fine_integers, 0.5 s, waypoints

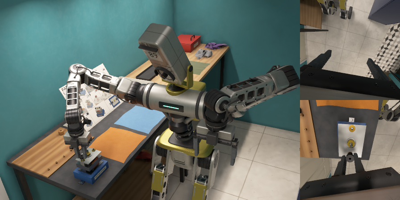R 355 -344 136, 0 0 -100, -27 96 0, 23. L 364 270 335, 0 0 -100, 0 100 0, 110. Base. Camera 1119 473 970, -76 -44 -47, -46 88 -7
35519,-34422,13556,-4356,31081,33,2308,36410,26961,33512,-10,31405,0,11000,0,0,0

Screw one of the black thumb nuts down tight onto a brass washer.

35517,-34412,13329,-4362,31074,23,1546,36381,26963,33516,-9,31405,-2,11000,-5,0,0
